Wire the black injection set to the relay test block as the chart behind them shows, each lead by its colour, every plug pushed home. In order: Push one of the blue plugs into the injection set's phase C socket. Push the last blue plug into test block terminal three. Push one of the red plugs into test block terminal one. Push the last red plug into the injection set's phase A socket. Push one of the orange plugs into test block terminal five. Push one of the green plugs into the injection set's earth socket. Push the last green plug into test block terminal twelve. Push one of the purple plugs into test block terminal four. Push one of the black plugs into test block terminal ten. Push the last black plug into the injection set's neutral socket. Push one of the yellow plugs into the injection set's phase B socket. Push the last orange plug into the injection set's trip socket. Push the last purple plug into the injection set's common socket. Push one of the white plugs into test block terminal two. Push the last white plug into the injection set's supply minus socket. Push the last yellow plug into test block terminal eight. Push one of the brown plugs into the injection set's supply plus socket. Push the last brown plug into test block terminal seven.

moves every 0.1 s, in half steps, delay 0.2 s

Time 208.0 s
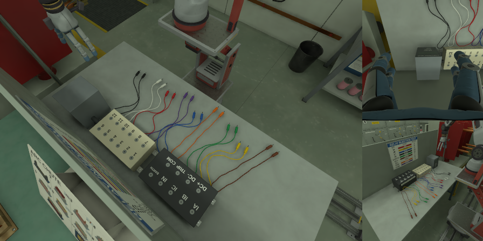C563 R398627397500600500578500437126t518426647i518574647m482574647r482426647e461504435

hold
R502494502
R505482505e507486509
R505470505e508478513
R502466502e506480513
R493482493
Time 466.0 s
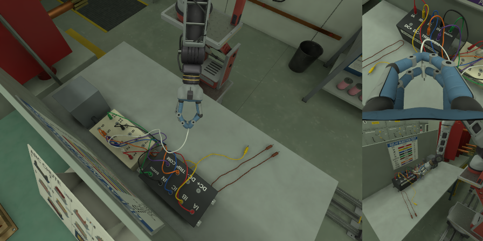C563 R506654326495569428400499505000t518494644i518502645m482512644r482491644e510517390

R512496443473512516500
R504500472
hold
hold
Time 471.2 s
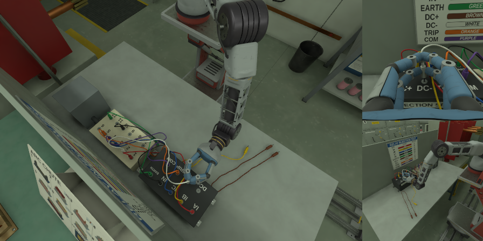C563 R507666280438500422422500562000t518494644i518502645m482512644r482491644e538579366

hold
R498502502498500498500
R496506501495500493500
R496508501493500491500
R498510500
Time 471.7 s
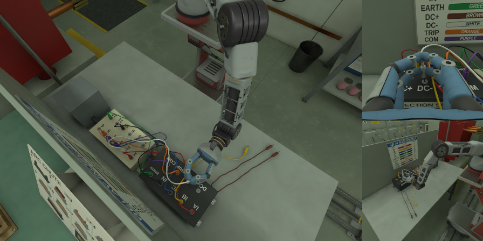C563 R507666280438500422422502562000t518494644i518502645m482512644r482491644e538579366

R500512500
R500514502
R502514502
R502514502
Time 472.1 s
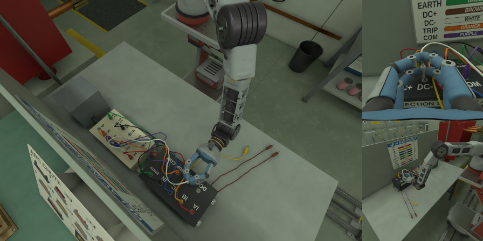C563 R507668280437500422422506562000t518494644i518502645m482512644r482491644e538581366

R502514500
R502516502
R502520502
R502522502
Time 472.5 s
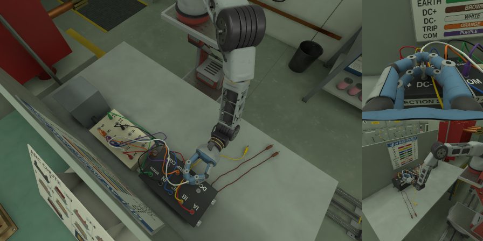C563 R507669281437499422422506562000t518494644i518502645m482512644r482491644e538583366

R502522502
hold
R502514502
hold
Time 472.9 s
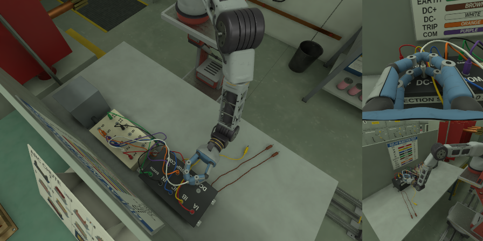C563 R507671281437499422422506562000t518494644i518502645m482512644r482491644e538584366

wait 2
R502510502t501528481i500461467m500461473r500538472
R502508502t500512492i500480486m500478488r500520488
R502506500t500489500i500511499m500503500r500493500
R502504500t500479502i500525501m500515502r500481502
R504502503t500478502i500529502m500517502r500479502
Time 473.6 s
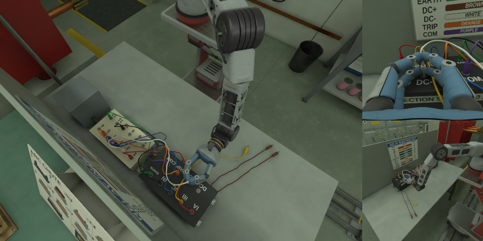C563 R507671281437499422422506562000t518492644i518503645m482513644r482491644e538584366

R505498507t500487502i500520502m500517502r500484502
R515496522500498500500t500497501i500507501m500513501r500494501
R529494537500494500500m500509501r500500501
R541486550505484497500r500501500
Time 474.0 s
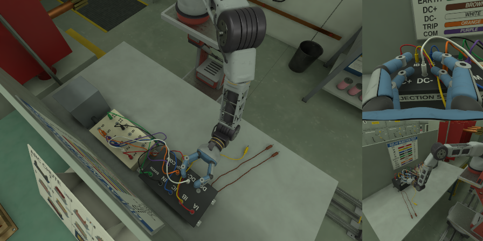C563 R508671283438500421422506562042t518471647i518529646m482530646r482471646e539583366

R547480553511474496500i500499500
R541474550515470494500m500497500
R537476540520468491500m500494500
R532478533522470487500m500494499
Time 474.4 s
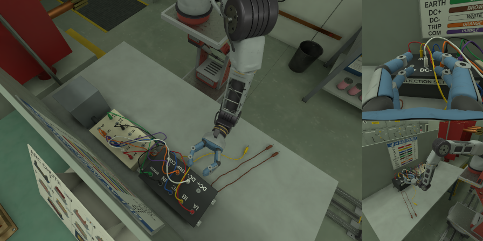C563 R516668292449505414414505551040t518472647i518528647m482535647r482472646e542575368

R530480527524472487500
R529482524524474485500m500498500
R527482522525474481500
R526484518525476479500m500499500
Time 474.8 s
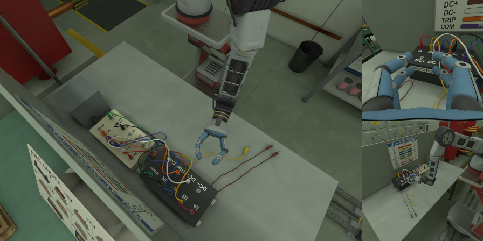C563 R525664299471526408405506531040t518472647i518528647m482529646r482472646e539554372

R526486516527478480500
R526490514528482478500
R527490512528484476500
R527492510528486476500
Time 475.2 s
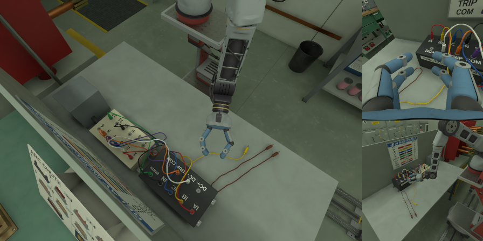C563 R531661303491545411403516518040t518472647i518528647m482528647r482472646e533540376

R525494510528486476500
R529498510530490476500
R531498511533494479500
R537498509537500485500
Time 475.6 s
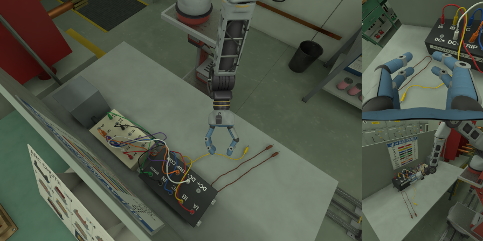C563 R537661306507562422406529515040t518472647i518528647m482528646r482472646e528531381

R541502510538504489500
R547508511537506493500
R547514509539508496500
R549518507539508498500
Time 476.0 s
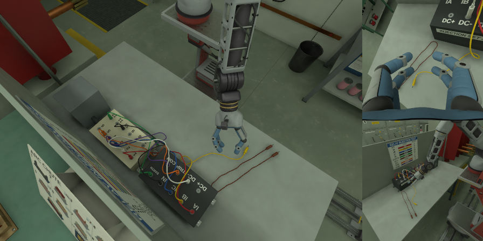C563 R545662309512580441409532525040t518472647i518528647m482528646r482472646e530526385

R549522507539508498500
R553528510538508500500
R553536508540510502500
R556544506540510506500
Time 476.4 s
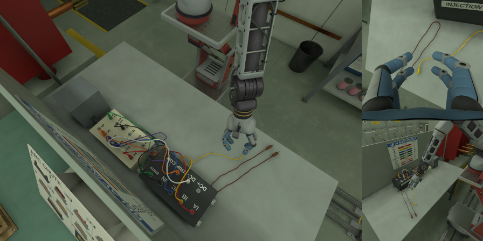C563 R554666311511591461411526537040t518472647i518528647m482528646r482472646e534528384

R556556506538510506500
R556570506535510507500
R552582504533510509500
R538580504523506507500
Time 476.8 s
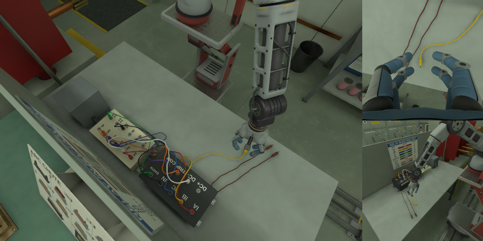C563 R567678313503599490413508549040t518472647i518528647m482528646r482472646e545544378

R524568503
R510548501502498500500
R504534499
R502516498
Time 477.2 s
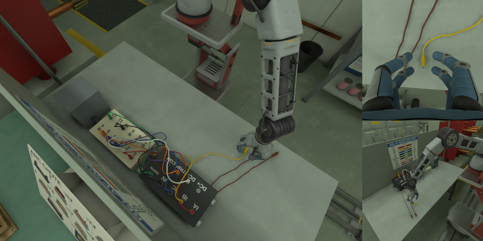C563 R572692314500600500415500552040t518472647i518528647m482528646r482472646e550558374

hold
R500500500
hold
hold
hold
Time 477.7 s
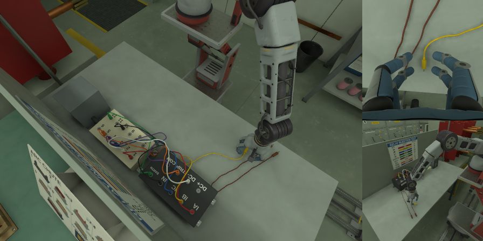C563 R573695314500600500414500551040t518472647i518528647m482528646r482472646e550561373

R498508500500504500500t500504500i500497500m500497500r500503500
R496518501500506500500t500506500i500495500m500495500r500505500
R496526501t500506500i500495500
R498526500t500505500i500495500m500495500r500504500
R500526498i500495500m500495500r500504500
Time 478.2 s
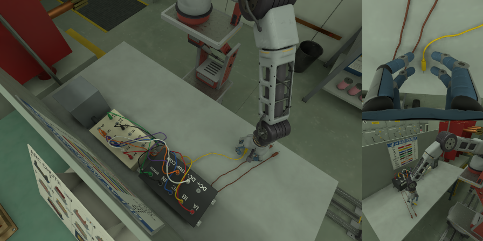C563 R572698314500600500416500554031t518478647i518524647m482524646r482476646e550564372

R500524498t500504499i500495499m500495499r500505499
R500522500t500512496i500484495m500484495r500516495
R500522502t501500500i500499500m500499500r500501500
R500520500t500496501
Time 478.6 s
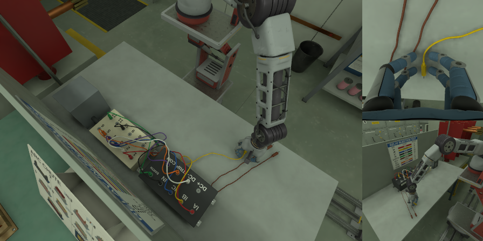C563 R572703314500600500416500554016t518484646i518516645m482516645r482483645e550568371

R500518500m500507503r500493503
R498520502t500492503i500506503m500508503r500493503
R498520502t500492503i500507503m500508503
Rt500491503i500508503m500509503r500492503
Rt500490503i500509503m500510504r500491504
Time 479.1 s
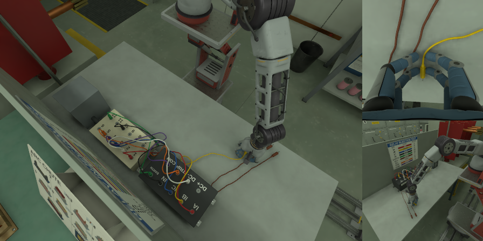C563 R572704314500600500416500554013t518486645i518514645m482514644r482485645e551569371

Rt500490503i500510503m500511504r500490504
Rt500495503i500505503m500506503r500495503
Rt500501502i500499502m500500502r500501502
Rt500503501m500499501r500502501
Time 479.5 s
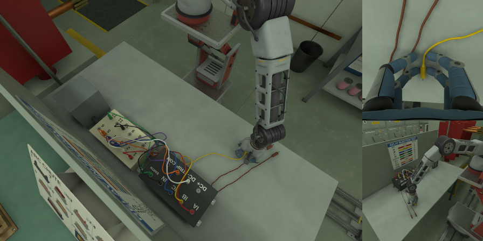C563 R572704314500600500416500554018t518482646i518517645m482516645r482485645e550569371

Rt500504500i500497501m500497501r500503501
Rt500505500i500496501r500504501
Rt500505500m500497501
Rt500505500i500496500m500497500r500504500
